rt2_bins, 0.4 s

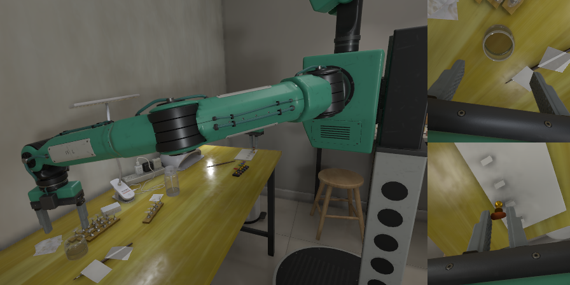R 533 -269 800, 0 0 -100, 100 -9 0, 20. L 607 733 862, -1 0 -100, -76 -65 1, 88. Base. Camera -62 921 1234, 57 -77 -29, -81 -58 -7

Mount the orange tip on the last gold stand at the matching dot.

0 128 129 121 128 128 128 255 128 128 128 128 128 128 51 128 128 128
